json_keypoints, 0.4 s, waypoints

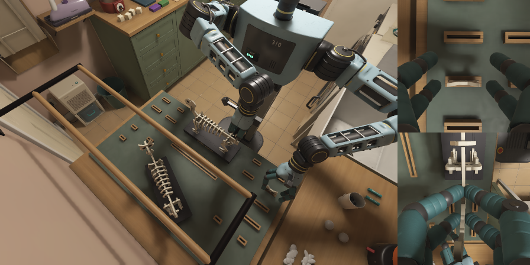R 425 105 1089, 0 0 -100, -100 0 0, 0, tips 19 -6 131, 19 7 131, -19 7 131, -19 -10 131. L 479 332 959, 50 0 -87, 0 -100 0, 55, tips 19 36 131, 19 -36 131, -19 -36 131, -19 35 131. Base. Camera 778 194 1661, -39 -30 -87, -63 78 1
{"right": {"points": [424.4, 105.6, 1209.1, 434.9, 105.5, 1089.1, 414.9, 105.4, 1089.0], "thumb": [18.6, -6.4, 130.6], "index": [18.6, 6.7, 130.5], "middle": [-18.6, 7.5, 130.6], "ring": [-18.6, -10.3, 130.6]}, "left": {"points": [419.0, 332.4, 1063.2, 478.9, 295.0, 959.1, 478.8, 370.0, 959.2], "thumb": [18.6, 35.6, 130.8], "index": [18.6, -35.7, 131.3], "middle": [-18.6, -35.5, 131.2], "ring": [-18.6, 35.4, 130.8]}, "base": [0.0, 0.0, 0.000]}

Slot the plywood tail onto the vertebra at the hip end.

{"right": {"points": [419.7, 105.8, 1199.4, 434.0, 104.7, 1079.8, 414.0, 104.6, 1079.1], "thumb": [18.6, -4.6, 129.8], "index": [18.6, 3.3, 128.9], "middle": [-18.6, 3.1, 128.6], "ring": [-18.6, -5.8, 129.4]}, "left": {"points": [419.6, 333.1, 1037.2, 479.4, 295.5, 933.1, 479.3, 370.8, 933.2], "thumb": [18.6, 36.2, 130.5], "index": [18.6, -35.5, 131.1], "middle": [-18.6, -35.7, 130.8], "ring": [-18.6, 35.3, 130.5]}}
